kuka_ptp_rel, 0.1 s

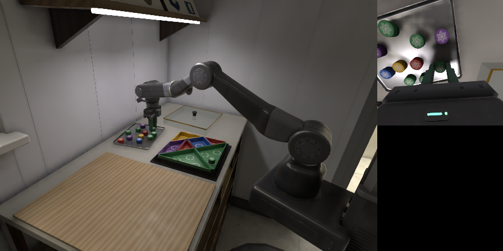R joints -12 76 27 0 77 -11, 803 90 27, 0 0 -100, 39 -92 0, 29. Torso joints 469. Base. Camera -76 727 548, 63 -66 -42, -71 -71 6

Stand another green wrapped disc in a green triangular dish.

PTP_REL {A1 0.00, A2 -0.49, A3 -0.11, A4 0.00, A5 0.59, A6 0.00}
GRIP(24.9)
